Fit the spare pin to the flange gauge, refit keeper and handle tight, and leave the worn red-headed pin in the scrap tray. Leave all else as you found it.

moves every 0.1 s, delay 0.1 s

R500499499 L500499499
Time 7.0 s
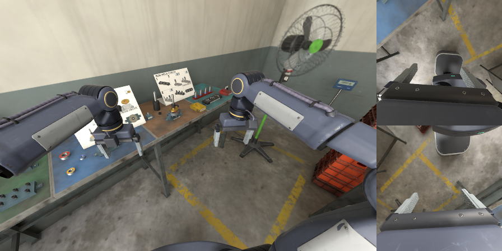C537 R542592340500600500401500489110e576544270 L440598330500600500599500511110e423543254

B501499501
B505496503
B511492506
B516488509
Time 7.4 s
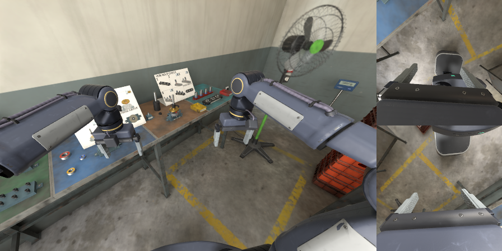C537 R542592340500600500401500489110e576544270 L440598330500600500599500511110e423543254

B522484512
B527481514
B531477517
B536473520
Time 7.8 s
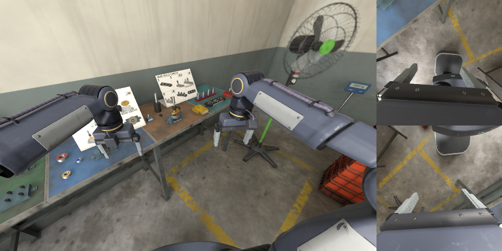C537 R542592340500600500401500489110e575544268 L440598330500600500599500511110e422543253

B540471522
B544469525
B549466527
B551464528
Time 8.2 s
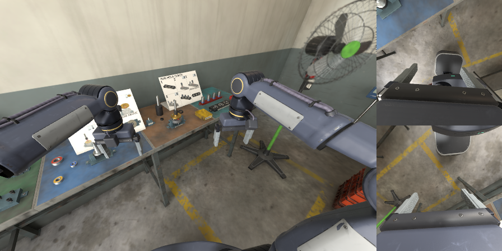C537 R542592340500600500401500489110e576544270 L440598330500600500599500511110e423543254

B553462529
B557459531
B557459531
B559458533
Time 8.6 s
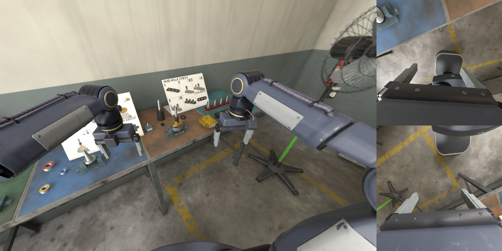C537 R542592340500600500401500489110e576544270 L440598330500600500599500511110e423543254

R500500499 L500500499 B559458533
B561457533
B559458532
B559459532
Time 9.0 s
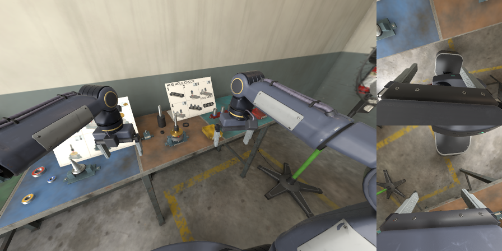C537 R542592340500600500401500489110e574544265 L440598330500600500599500511110e421543251

B557460531
B556460531
B553462530
B551464528
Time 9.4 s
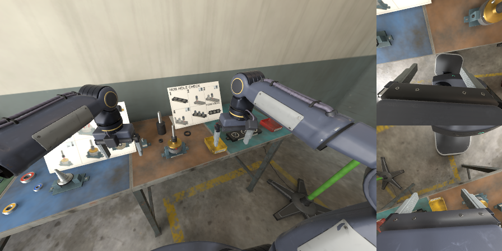C537 R542592340500600500401500489110e574544266 L440598330500600500599500511110e421543251

B548466526
B544468524
B540471522
B535475519
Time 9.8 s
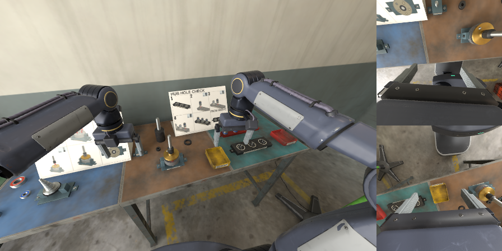C537 R542592340500600500401500489110e575544266 L440598330500600500599500511110e421543252

B530478517
B526481515
B521485512
B516489509
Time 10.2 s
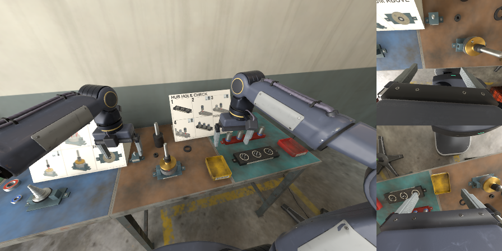C537 R542592339500600500401500489110e575544268 L440598329500600500599500511110e422543252

B510493505
B504496502
hold
hold
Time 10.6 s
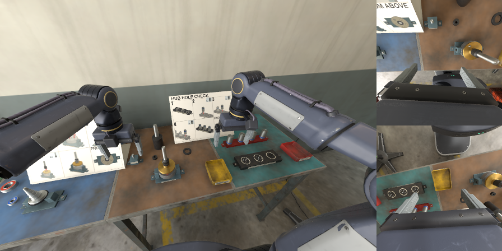C537 R542592339500600500401500489110e576544269 L440598329500600500599500511110e423543253

hold
hold
hold
hold
